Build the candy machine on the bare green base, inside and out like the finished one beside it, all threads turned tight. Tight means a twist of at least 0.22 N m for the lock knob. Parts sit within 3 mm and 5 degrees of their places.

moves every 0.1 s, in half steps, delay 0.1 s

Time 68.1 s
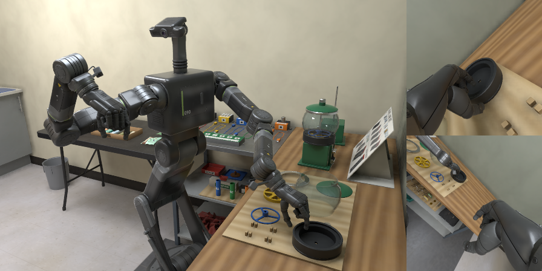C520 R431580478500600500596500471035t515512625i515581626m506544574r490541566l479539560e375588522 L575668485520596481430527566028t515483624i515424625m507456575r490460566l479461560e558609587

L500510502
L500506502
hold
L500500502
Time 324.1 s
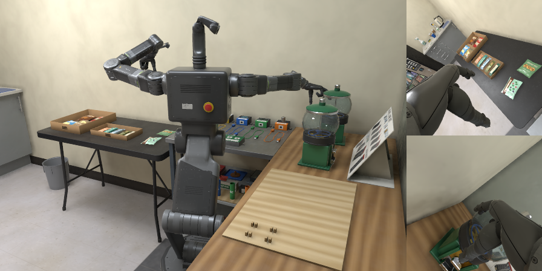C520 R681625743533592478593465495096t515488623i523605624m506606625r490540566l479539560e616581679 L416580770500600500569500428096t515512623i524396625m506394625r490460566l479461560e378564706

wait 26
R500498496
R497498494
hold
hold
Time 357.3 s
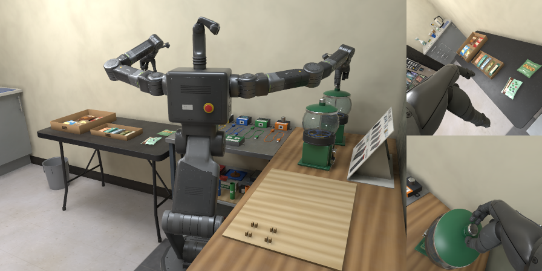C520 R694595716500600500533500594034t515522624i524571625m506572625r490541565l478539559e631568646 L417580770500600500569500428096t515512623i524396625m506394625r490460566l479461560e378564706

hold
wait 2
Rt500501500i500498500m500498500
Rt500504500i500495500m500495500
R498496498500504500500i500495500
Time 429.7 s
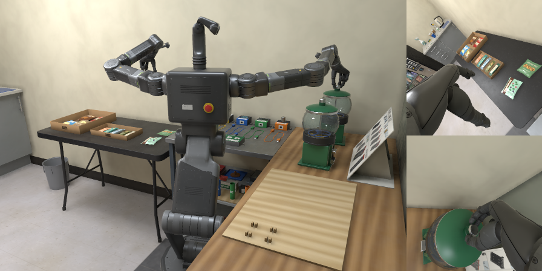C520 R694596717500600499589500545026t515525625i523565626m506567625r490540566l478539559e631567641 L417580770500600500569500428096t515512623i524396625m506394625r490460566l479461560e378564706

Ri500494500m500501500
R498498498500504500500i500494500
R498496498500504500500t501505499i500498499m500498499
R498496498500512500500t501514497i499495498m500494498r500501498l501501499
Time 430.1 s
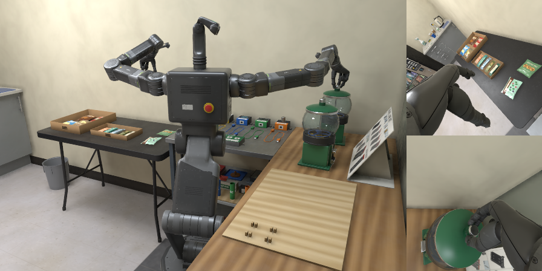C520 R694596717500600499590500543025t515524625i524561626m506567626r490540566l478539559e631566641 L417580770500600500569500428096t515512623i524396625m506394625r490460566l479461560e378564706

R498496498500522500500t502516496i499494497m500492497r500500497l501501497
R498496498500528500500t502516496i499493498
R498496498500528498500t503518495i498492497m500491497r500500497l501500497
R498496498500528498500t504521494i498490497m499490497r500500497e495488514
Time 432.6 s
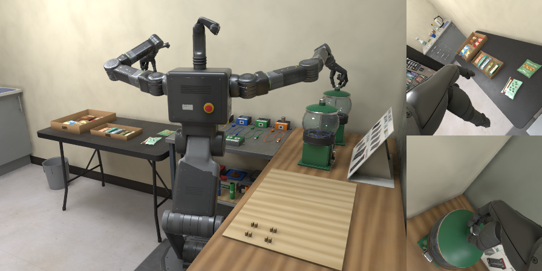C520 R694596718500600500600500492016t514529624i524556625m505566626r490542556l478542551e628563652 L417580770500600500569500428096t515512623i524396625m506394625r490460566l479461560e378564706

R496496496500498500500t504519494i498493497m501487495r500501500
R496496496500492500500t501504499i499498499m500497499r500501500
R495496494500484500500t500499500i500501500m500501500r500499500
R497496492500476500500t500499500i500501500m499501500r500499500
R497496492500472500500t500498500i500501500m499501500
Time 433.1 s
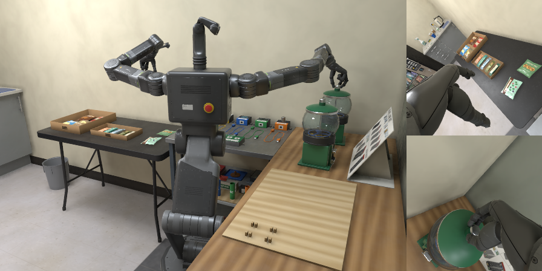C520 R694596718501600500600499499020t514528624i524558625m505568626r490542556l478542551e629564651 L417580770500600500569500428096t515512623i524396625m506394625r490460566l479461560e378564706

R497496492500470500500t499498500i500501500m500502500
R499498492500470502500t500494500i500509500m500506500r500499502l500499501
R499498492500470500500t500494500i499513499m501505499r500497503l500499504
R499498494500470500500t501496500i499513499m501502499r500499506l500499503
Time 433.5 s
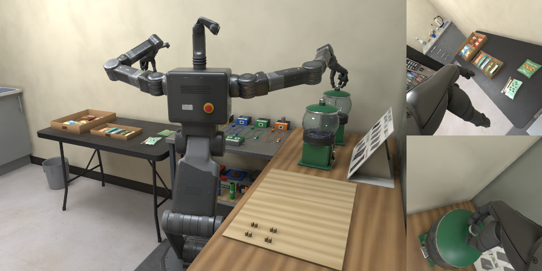C520 R694596717500600500598500518029t514524624i525564625m505572626r490541557l478541552e630565645 L417580770500600500569500428096t515512623i524396625m506394625r490460566l479461560e378564706

R498496496500468500500t501500500i499506500m501499499l501499505
R498496496502468500500i500500501r500500503l501499504
R498496496502472500500t500501500r500500502l501499504
R498496496500482500500r500500502
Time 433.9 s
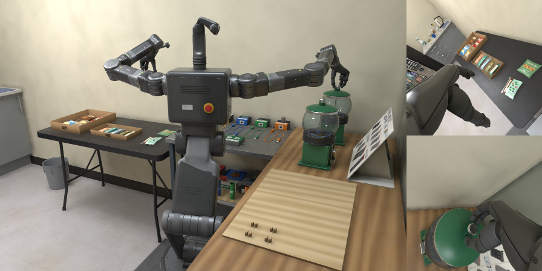C520 R694596716500600500592500539035t515522624i524573625m506572625r491540563l479539557e631567641 L417580770500600500569500428096t515512623i524396625m506394625r490460566l479461560e378564706

Rr500500502l500500502
Rr500500502
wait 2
R498498498
Rt500502500i500497500m501498500
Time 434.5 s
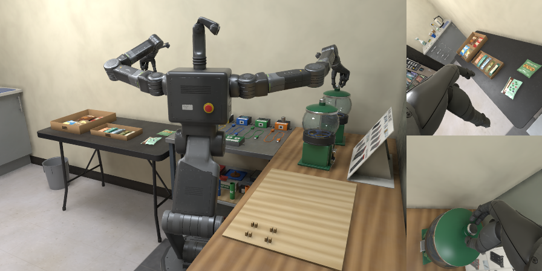C520 R694596716500600500590500544034t515522624i524571626m506572625r491540565l479539560e631567640 L417580770500600500569500428096t515512623i524396625m506394625r490460566l479461560e378564706

Rt500504500i500494500m501496500
Rt500504500m500496500
Rt500504500i500494500m500496500
Rt500504500i500494500m500496500
R498498498500502500500t500499500i499499499m500496500
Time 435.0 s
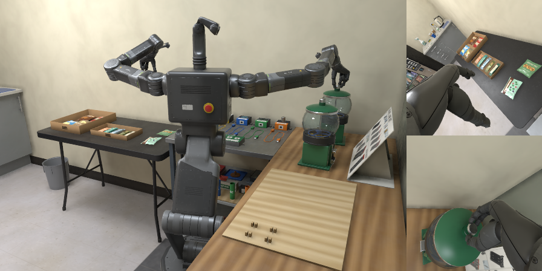C520 R694596716500600500590500544025t515526624i524566626m506567625r491540566l479539560e631567640 L417580770500600500569500428096t515512623i524396625m506394625r490460566l479461560e378564706

Rt500503500i499496499m500499500
R496498498500504500500t501515496i498491497m500494497r499501498l500500498
R496496498500506500500t502522493i498488496m499492496r500500497
R498496498500514500500l501500497
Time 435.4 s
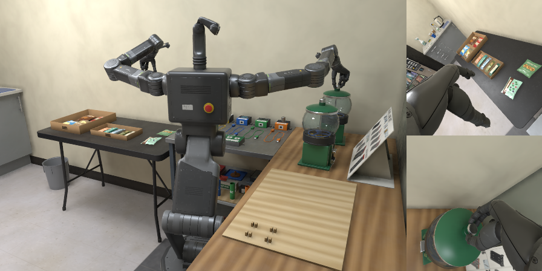C520 R694596716500600500591500542022t515528624i524564626m506565625r490540564l479539559e631567640 L417580770500600500569500428096t515512623i524396625m506394625r490460566l479461560e378564706

R498496498500522500500t502520494i498487497m500491497r500500497
R498496498500526500500m500491497r500500497l501501497
R498496498500528500500t504523493i498486496m500490497
R498496496500530500500t506526491i497485495m499488496r500500497l500500498
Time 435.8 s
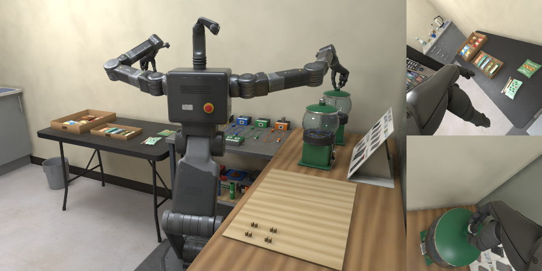C520 R694596716500600500596500529021t512528624i524563626m506565625r490540561l479540555e631567642 L417580770500600500569500428096t515512623i524396625m506394625r490460566l479461560e378564706

R498496496500530500500t507529489i497484494m499487494l500500498
R498496496500530500500t509528489r500501497l500500498e494488519
R499496494500528500500l500501498
R499496494500522500500t512528490l500501498
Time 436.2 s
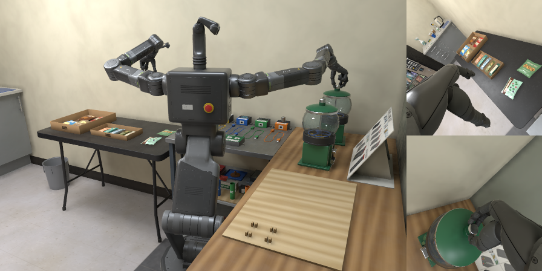C520 R694596716500600500600500510019t510529623i525562625m505565625r491541558l479540553e630566646 L417580770500600500569500428096t515512623i524396625m506394625r490460566l479461560e378564706

R499496494500516500500
R497496494500512500500r499501499l500501499
R497496494500512500500t513528489
R497496494500512500500
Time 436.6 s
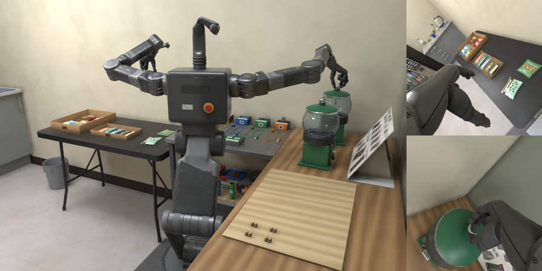C520 R694596716500600501600500500019t510529624i525562625m505565625r490541557l478541551e630564648 L417580770500600500569500428096t515512623i524396625m506394625r490460566l479461560e378564706

R497496494500512500500t514528489r500502499
R499496494498512500500
R498496498500498500500
hold
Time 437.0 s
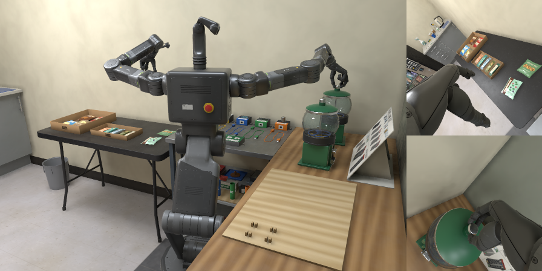C520 R694596716500600500600500493019t511529624i525562625m505565624r490543556l478542551e629564650 L417580770500600500569500428096t515512623i524396625m506394625r490460566l479461560e378564706

Rt514529489i496484494m500487495
hold
hold
hold
Rt515529489i495483494
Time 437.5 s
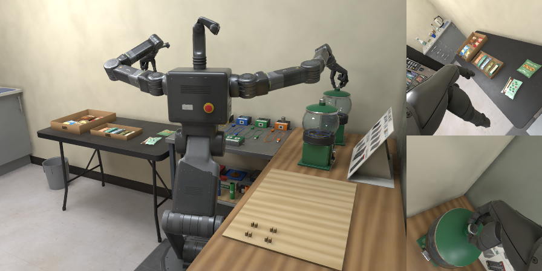C520 R694596716500600501600500497019t512529624i525563626m506565625r490543556l478542551e629564649 L417580770500600500569500428096t515512623i524396625m506394625r490460566l479461560e378564706

hold
hold
hold
hold
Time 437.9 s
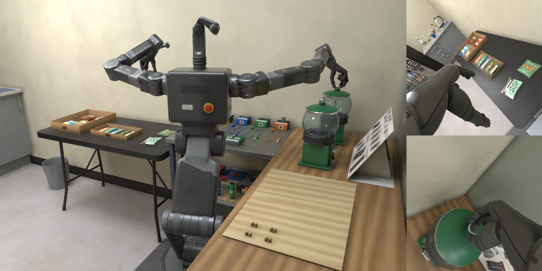C520 R694596716500600501600500497020t514529624i524563626m505565625r490543556l478542551e629564649 L417580770500600500569500428096t515512623i524396625m506394625r490460566l479461560e378564706

hold
hold
hold
hold
hold
hold
hold
hold
hold
hold
Rt514529488i497482493
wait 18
Rt514530488i496481493
hold
hold
hold
hold
hold
hold
hold
R498496498500504500500
R498496498500508500500
R498496498500512500500
R498496498500514500500t514530487i495480492
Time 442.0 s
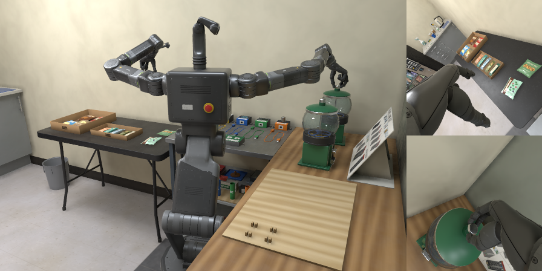C520 R694596716500600501600500496020t515529624i526563626m506565625r490543556l478542551e629564649 L417580770500600500569500428096t515512623i524396625m506394625r490460566l479461560e378564706

R496496498500514500500
R496496498500514500500
R498496498500512500500
R498496498500508500500
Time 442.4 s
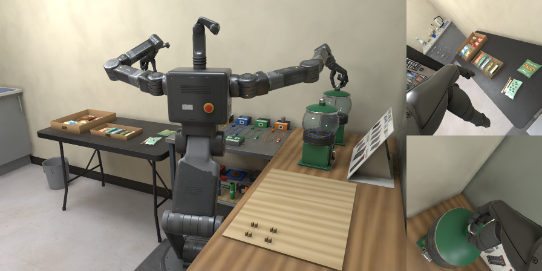C520 R694596716500600501599500488020t517529624i525563626m506565625r490543556l478542551e629564651 L417580770500600500569500428096t515512623i524396625m506394625r490460566l479461560e378564706

R494496497500496500500t496517494m500486494
Rt488504499i498491496m500491496
R486492495i498491496
Rt489505499i498489496m500490496
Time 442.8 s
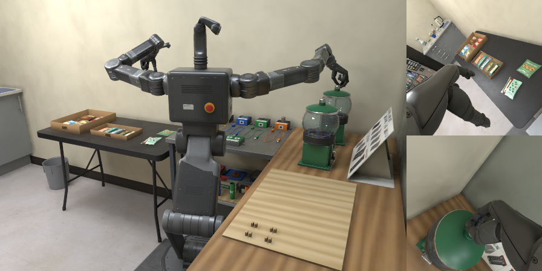C520 R695596717501600501599500487000t530551616i523557624m505560623r490543556l478542551e629564651 L417580770500600500569500428096t515512623i524396625m506394625r490460566l479461560e378564706

Rt490506499i498487496m500489496
Rt490506498m500488496
Rt490507497i498486495m500487495
Rt490508497i497485495m500486495
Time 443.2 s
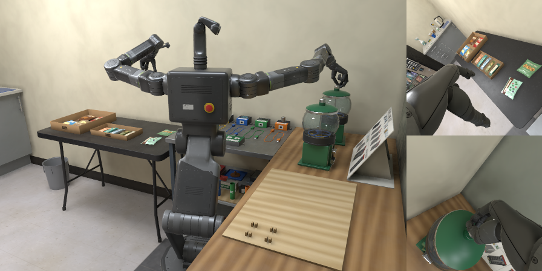C520 R694596717501600501599499487000t529551617i523557625m505560624r490543556l478542551e629564652 L417580770500600500569500428096t515512623i524396625m506394625r490460566l479461560e378564706

hold
Rt490509496i497485494
Rt493509496
Rt492505498i499489495m501490495r500499501
R492498497t490487504i501504499m501503499r500500503l500499501
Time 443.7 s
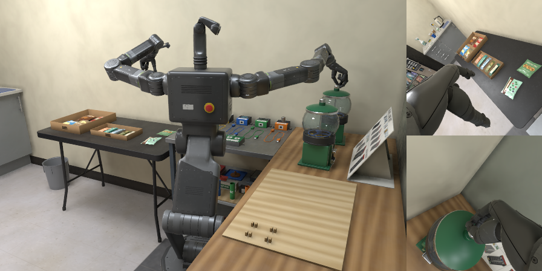C520 R694596717501600501599499487000t529551618i523556625m505559625r490543556l478542551e629564652 L417580770500600500569500428096t515512623i524396625m506394625r490460566l479461560e378564706

R492496497t489469506i501517500m501517500r500498505l500499505
R492494497t489463507i502522500m501518501r500498508l501498507
R494494497t486457507i500518501m501518501
R500496496t485468501m501508500r500499505l501499504
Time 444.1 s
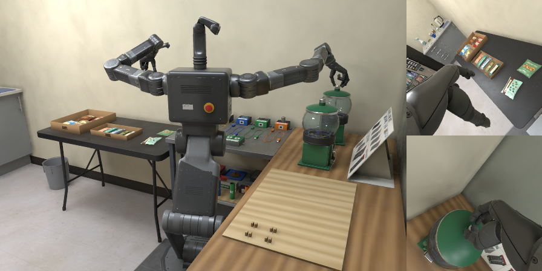C520 R694595717500600501599500487035t522525624i525574625m506575625r490541563l478540557e629563652 L416580770500600500569500428096t515512623i524396625m506394625r490460566l479461560e378564706

R502490500t494492500i499503500m500502500
R500488502t499504500
R498484502t502508500
R496482500
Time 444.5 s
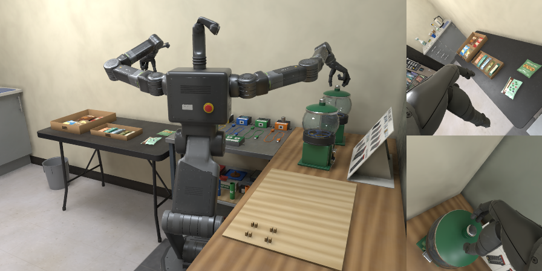C520 R694594717500600501599500488054t514510624i524579625m506580625r490540566l479539559e628563653 L417580770500600500569500428096t515512623i524396625m506394625r490460566l479461560e378564706

R494480499t501503500
R494480497
R495484494
hold
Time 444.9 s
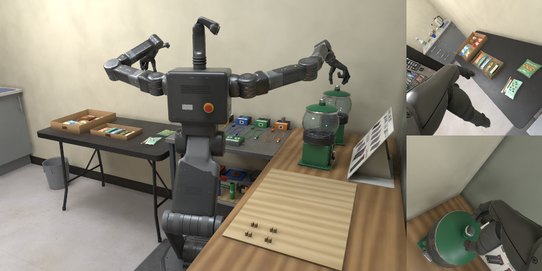C520 R693591717500600501599500488050t515514624i524579625m506579625r490540566l479539559e628562654 L417580770500600500569500428096t515512623i524396625m506394625r490460566l479461560e378564706

hold
hold
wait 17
R496484500t500495500i500505500m500505500
R492472503500498500500
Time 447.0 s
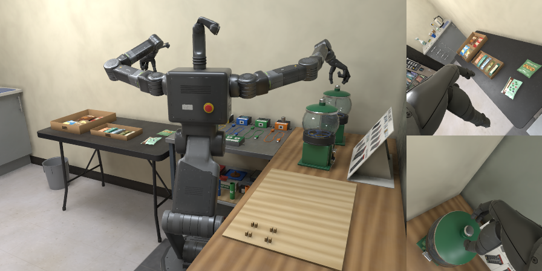C520 R693590717500600501599500488049t515515624i524579625m506579625r490540566l479539559e628562653 L417580770500600500569500428096t515512623i524396625m506394625r490460566l479461560e378564706

R475464512500492500500
R456466524500484500500
R431470540500476500500
R412476552500470500500
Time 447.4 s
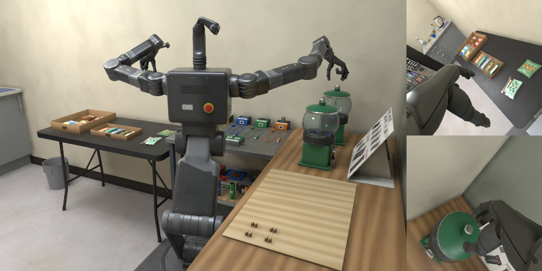C520 R690585719500600501600500493059t515510624i524584625m506584625r490540566l479539559e627560654 L417580770500600500569500428096t515512623i524396625m506394625r490460566l479461560e378564706

R401482559500466500500e498490498
R401488559500466500500
R403490557500466500500
R405490557500466502500
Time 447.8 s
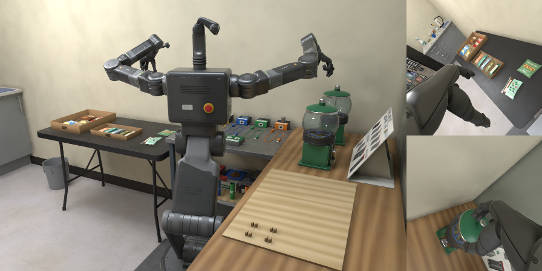C520 R672582731501600501599499514059t515510624i524584625m506584625r490540566l479539559e627559654 L417580770500600500569500428096t515512623i524396625m506394625r490460566l479461560e378564706

R420492548500472502500
R439494536502478502500
R460494522502486500500
R477496510500492500500
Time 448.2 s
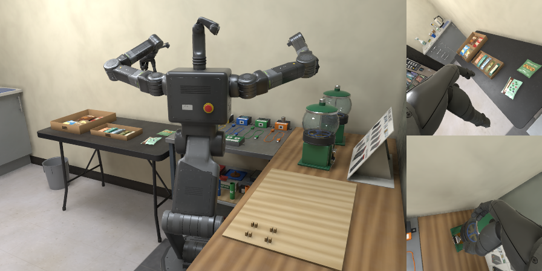C520 R656581741500600501594500533059t515510624i524584625m506584625r490540566l479539559e626558657 L416580770500600500569500428096t515512623i524396625m506394625r490460566l479461560e378564706

R490496503
hold
hold
hold
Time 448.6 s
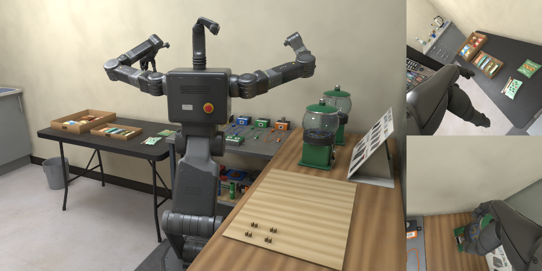C520 R654580743500600501593500536059t515510624i524584625m506584625r490540566l479539559e626558658 L416580770500600500569500428096t515512623i524396625m506394625r490460566l479461560e378564706

hold
hold
R500498496
hold
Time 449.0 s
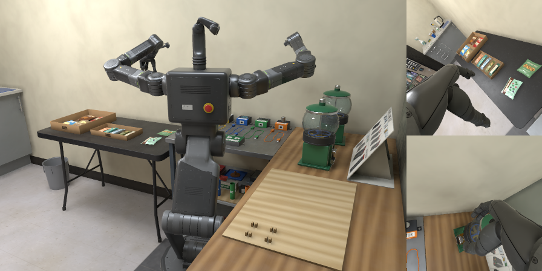C520 R654580743500600501593500536059t515510624i524584625m506584625r490540566l479539559e626558658 L416580770500600500569500428096t515512623i524396625m506394625r490460566l479461560e378564706

hold
hold
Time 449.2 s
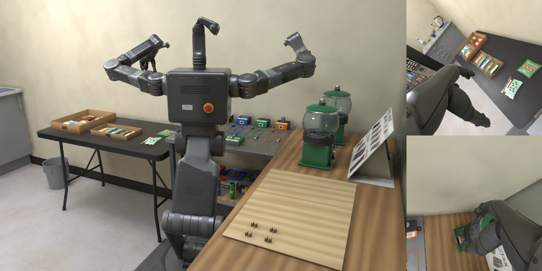C520 R654580742500600501593500536059t515510624i524584625m506584625r490540566l479539559e626558658 L416580770500600500569500428096t515512623i524396625m506394625r490460566l479461560e378564706

hold
hold
hold
hold
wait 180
done
